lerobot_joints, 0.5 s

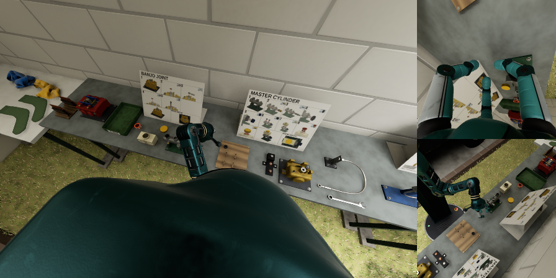R joints -45 8 117 -44 -98 -101, 428 222 140, 31 21 -93, -71 70 -8, 35, tips 0 -26 153, 22 13 153, -22 13 153. Torso joints 774. Base. Camera 89 29 801, 44 21 -87, 43 -90 0
{"j1.pos": -44.6, "j2.pos": 8.3, "j3.pos": 117.0, "j4.pos": -44.4, "j5.pos": -98.3, "j6.pos": -101.1, "grip.pos": 23, "thumb_x.pos": 0.0, "thumb_y.pos": -25.6, "thumb_z.pos": 152.9, "index_x.pos": 22.1, "index_y.pos": 12.8, "index_z.pos": 152.8, "middle_x.pos": -22.3, "middle_y.pos": 12.9, "middle_z.pos": 152.7, "t1.pos": 774.4, "forward.pos": 0.0, "left.pos": 0.0, "turn_left.pos": 0.0}

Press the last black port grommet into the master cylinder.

{"j1.pos": -26.5, "j2.pos": 15.1, "j3.pos": 98.0, "j4.pos": -41.1, "j5.pos": -101.8, "j6.pos": -105.8, "grip.pos": 23, "thumb_x.pos": 0.0, "thumb_y.pos": -25.7, "thumb_z.pos": 152.9, "index_x.pos": 22.3, "index_y.pos": 12.6, "index_z.pos": 152.8, "middle_x.pos": -22.2, "middle_y.pos": 13.3, "middle_z.pos": 152.7, "t1.pos": 774.4, "forward.pos": 0.0, "left.pos": 0.0, "turn_left.pos": 0.0}
